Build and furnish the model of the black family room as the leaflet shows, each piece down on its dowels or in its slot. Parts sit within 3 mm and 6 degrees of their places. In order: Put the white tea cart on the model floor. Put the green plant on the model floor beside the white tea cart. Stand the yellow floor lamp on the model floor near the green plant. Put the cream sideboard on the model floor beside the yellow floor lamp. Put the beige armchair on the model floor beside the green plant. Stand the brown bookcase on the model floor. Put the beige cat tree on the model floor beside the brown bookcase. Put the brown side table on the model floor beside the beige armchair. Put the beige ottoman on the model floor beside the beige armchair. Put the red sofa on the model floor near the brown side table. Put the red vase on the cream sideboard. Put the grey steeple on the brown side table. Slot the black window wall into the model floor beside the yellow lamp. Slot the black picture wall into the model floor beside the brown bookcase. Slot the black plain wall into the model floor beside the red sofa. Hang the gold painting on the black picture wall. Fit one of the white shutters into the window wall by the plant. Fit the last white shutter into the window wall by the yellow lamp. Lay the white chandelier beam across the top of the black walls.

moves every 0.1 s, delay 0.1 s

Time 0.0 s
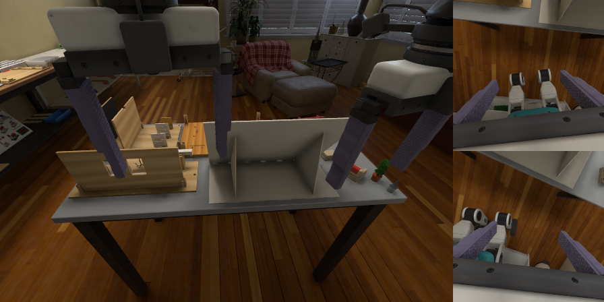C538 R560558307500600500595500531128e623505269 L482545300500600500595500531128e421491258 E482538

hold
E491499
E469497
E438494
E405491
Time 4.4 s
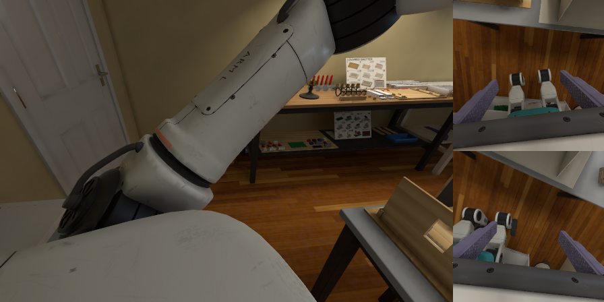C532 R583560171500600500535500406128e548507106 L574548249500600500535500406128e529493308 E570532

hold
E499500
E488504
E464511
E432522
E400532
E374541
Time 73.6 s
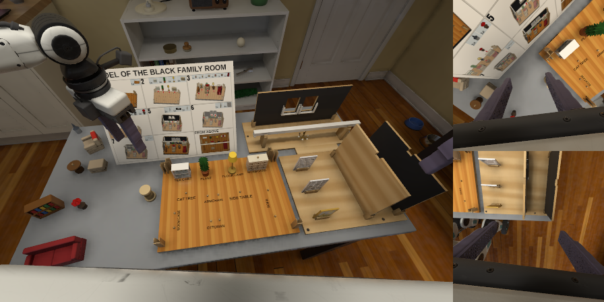C554 R605573293500600500600500502128e638523228 L432603329501600500586499449070e380528275 E502554

L443508514500513501500
L445511519500513501500
L449514526500512501500
L452517531501512501500e507504511
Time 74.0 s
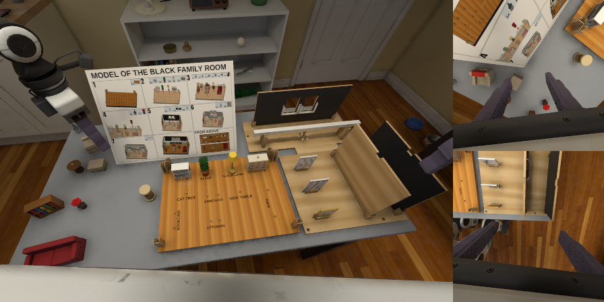C554 R605572293500600500600500502128e638523228 L406607335501600500575499433070e374531267 E502554

L456518534501511501500e512504517
L460519534501509501500e517507525
L467519531501508501500
L473519526501506501500
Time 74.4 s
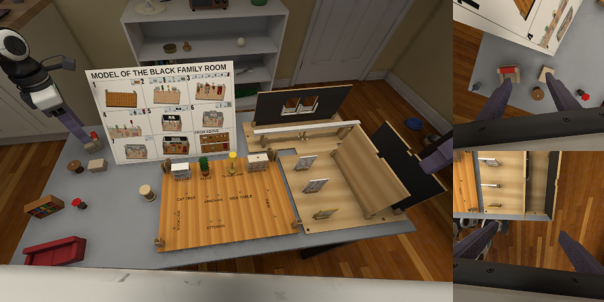C554 R605573293500600500600500502128e638523228 L386615348501600499563499422070e380534275 E502554

L483521518501503501500
L493522509501502501500
L499515504
hold
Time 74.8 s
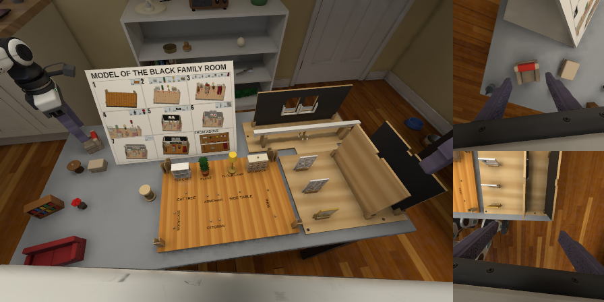C554 R605573293500600500600500503128e638523228 L378624355500600499558499418070e388540283 E502554

hold
hold
L501510501
L502521501
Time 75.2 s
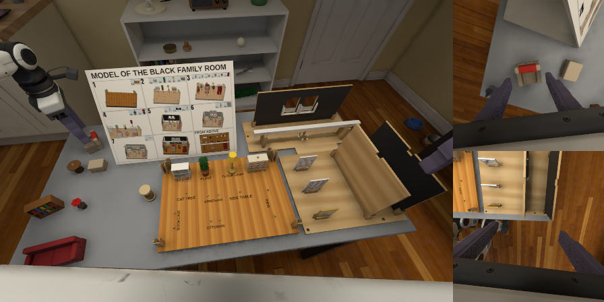C554 R605573293500600500600500502128e638523228 L378625356500600500558500418070e387540283 E502554

L502526501
L501525501
L501522500
L500517500
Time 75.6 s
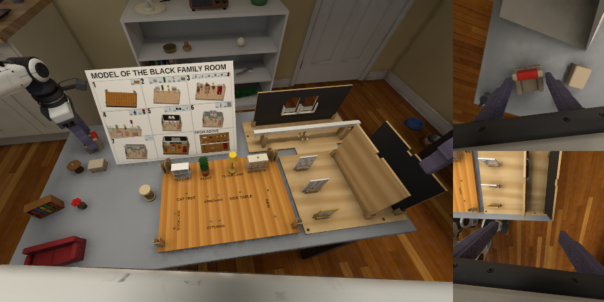C554 R605573293500600500600500502128e638523228 L379636356500600500558500418070e391547286 E502554

L500509501
hold
hold
L499500499500500500483
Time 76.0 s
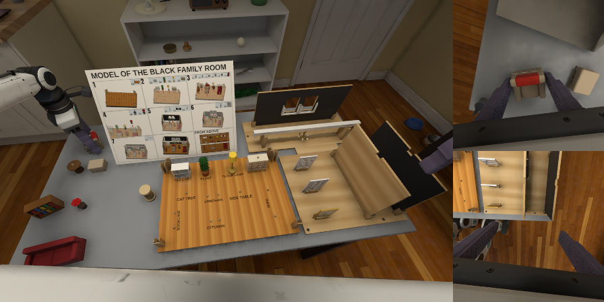C554 R605573293500600500600500502128e638523228 L379640356500600500558500418070e392549286 E502554

hold
L500500500
hold
hold
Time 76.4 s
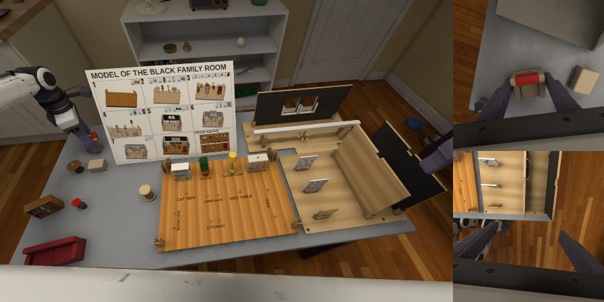C554 R605572293500600500600500502128e638523228 L379640356500600500558500418058e392549286 E502554

hold
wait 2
L500486500
L500473500
L500466500e489480493
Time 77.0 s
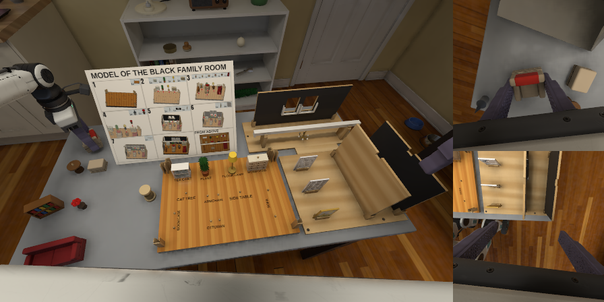C554 R605573293500600500600500502128e638523227 L379636356500600500558500418058e391547285 E502554

L501467499e491481495
L503467497500499500500e489481492
L507469493500496500500e487481490
L515473484500494500500e482484484
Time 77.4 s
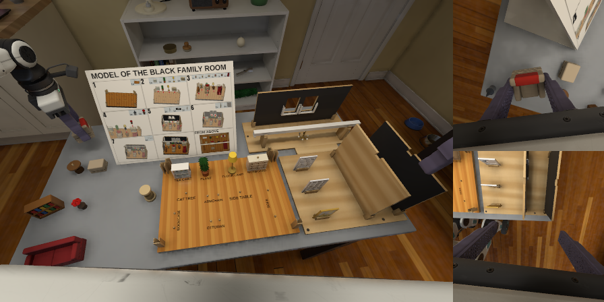C554 R605573293500600500600500502128e638523228 L380620355499600501560501420058e385537281 E502554

L524479476499493499500
L533488467499490499500
L539496461499488499500
L543499458499487499500
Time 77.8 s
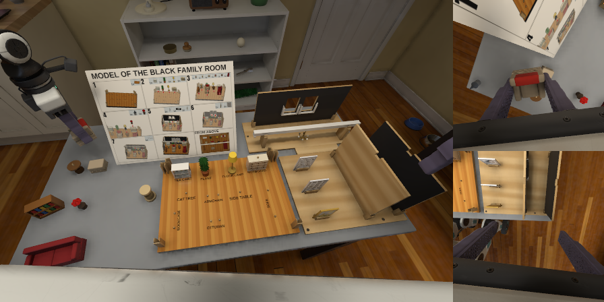C554 R605573293500600500600500502128e638523228 L394614341499600501571501430058e375533269 E502554

L545500457499485499500
L546501458499484499500e493498486
L548502460499483499500e497497494
L551504465499483499500
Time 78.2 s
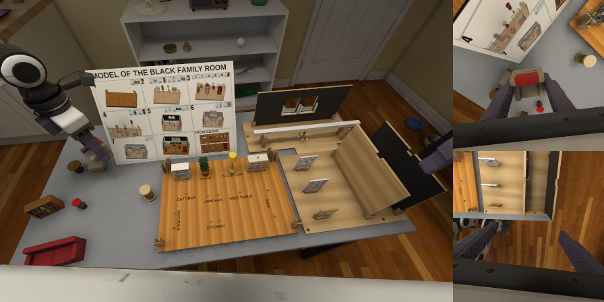C554 R605573293500600500600500502128e638523228 L411614325499600501584501446058e372533263 E502554

L553505469499483499500
L556506474499483499500
L558507479499483499500
L559509484499483499500e527503536
